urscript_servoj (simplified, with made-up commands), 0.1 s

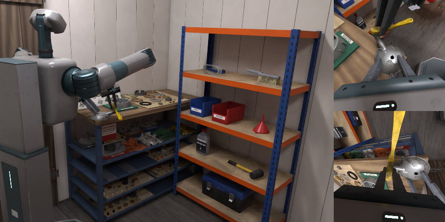R joints 103 6 -114 102 -112 59 50, 631 95 946, 43 17 -89, -76 59 -26, 21. L joints 103 58 -129 122 -106 22 8, 562 187 906, 32 -57 -75, -88 -48 -1, 58. Torso joints 709. Base. Camera -822 -1152 1470, 84 47 -28, 50 -86 4
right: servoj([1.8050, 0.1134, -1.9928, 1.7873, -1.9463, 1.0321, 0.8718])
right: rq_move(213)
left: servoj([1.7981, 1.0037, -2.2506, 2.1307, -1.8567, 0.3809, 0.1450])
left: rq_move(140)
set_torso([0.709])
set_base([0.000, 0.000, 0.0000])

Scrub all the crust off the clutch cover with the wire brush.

right: servoj([1.7442, 0.2133, -1.9977, 1.9195, -2.2473, 0.9705, 1.0250])
right: rq_move(254)
left: servoj([1.7868, 0.9855, -2.2636, 2.1089, -1.8284, 0.3755, 0.1282])
set_torso([0.708])
set_base([0.000, 0.000, 0.0001])
